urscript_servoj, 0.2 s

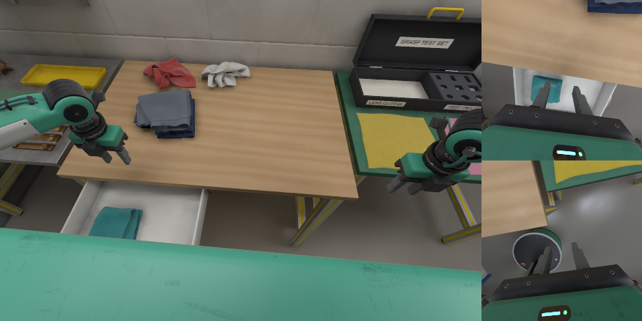R joints 90 80 -105 131 -100 78 -128, 400 -370 931, 1 0 -100, 0 -100 0, 40. L joints 50 75 -62 124 76 -86 46, 436 378 912, 0 0 -100, -1 -100 0, 45. Torso joints 661. Base. Head 5 57. Camera 121 5 1439, 54 5 -84, 9 -100 0
servoj([1.5776, 1.4037, -1.8395, 2.2835, -1.7492, 1.3628, -2.2411]) # right
rq_move(161) # right
servoj([0.8713, 1.3122, -1.0870, 2.1570, 1.3211, -1.4978, 0.8032]) # left
rq_move(150) # left
set_torso([0.661])
set_base([0.000, 0.000, 0.0000])
set_head([0.0864, 0.9957])

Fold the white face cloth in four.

servoj([1.5775, 1.4038, -1.8396, 2.2823, -1.7484, 1.3629, -2.2421]) # right
servoj([0.8719, 1.3114, -1.0870, 2.1564, 1.3217, -1.4993, 0.8033]) # left
set_base([0.048, 0.004, -0.0003])
